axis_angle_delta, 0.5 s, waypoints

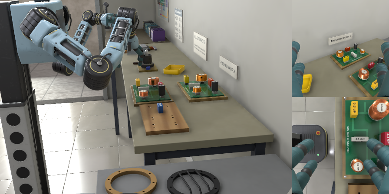R 388 -24 174, -1 43 -90, 100 1 0, 75, tips 19 -45 131, 19 46 131, -19 45 131, -19 -46 131. L 392 327 312, 83 -55 -7, -55 -83 -1, 112, tips 19 66 131, 19 -66 131, -19 -66 131, -19 66 131. Base. Camera 335 -1461 483, 8 95 -31, 99 -10 -5

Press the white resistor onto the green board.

done
